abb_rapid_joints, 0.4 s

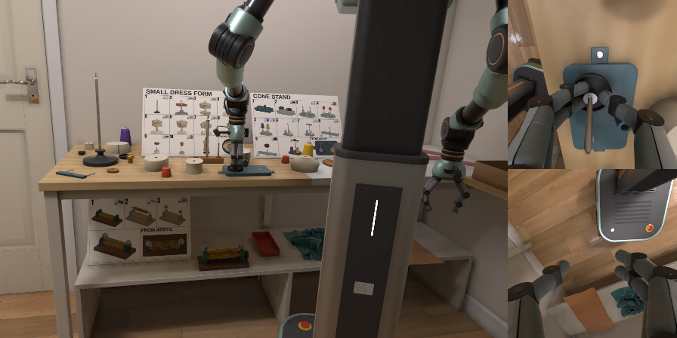R joints -43 2 98 2 -54 -90, 111 -246 767, 0 0 -100, 0 100 0, 59, tips 0 -39 145, 12 38 146, -12 38 146. L joints -21 29 85 30 -64 -165, 267 423 795, 0 0 -100, 95 30 0, 15, tips 0 18 145, 12 -13 147, -12 -16 147. Torso joints 914. Base. Camera -1032 174 1151, 95 13 -27, 15 -99 6
T_ROB_R: MoveAbsJ [-43.2,1.6,97.5,1.5,-54.4,-89.8], vmax, fine, tool0;
T_ROB_R: g_MoveTo 59.4;
T_ROB_R: Set_thumb [0.0,-38.9,145.4];
T_ROB_R: Set_index [11.5,37.6,146.4];
T_ROB_R: Set_middle [-11.5,37.6,146.4];
T_ROB_L: MoveAbsJ [-21.3,29.1,84.5,30.5,-64.0,-165.5], vmax, fine, tool0;
T_ROB_L: g_MoveTo 14.9;
T_ROB_L: Set_thumb [0.0,17.6,144.6];
T_ROB_L: Set_index [11.5,-12.8,147.0];
T_ROB_L: Set_middle [-11.5,-16.0,146.8];
Set_torso [914.2];
Set_base [0.0,0.0,0.0];

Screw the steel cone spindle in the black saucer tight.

T_ROB_R: g_MoveTo 59.8;
T_ROB_R: Set_thumb [0.0,-39.2,145.5];
T_ROB_R: Set_index [11.5,37.9,146.4];
T_ROB_R: Set_middle [-11.5,37.9,146.4];
T_ROB_L: MoveAbsJ [-22.0,29.8,85.4,31.0,-64.0,-130.6], vmax, fine, tool0;
T_ROB_L: g_MoveTo 13.7;
T_ROB_L: Set_thumb [0.0,16.0,144.7];
T_ROB_L: Set_index [11.5,-13.5,146.0];
T_ROB_L: Set_middle [-11.5,-15.4,146.7];
Set_base [-0.1,-0.1,0.0];
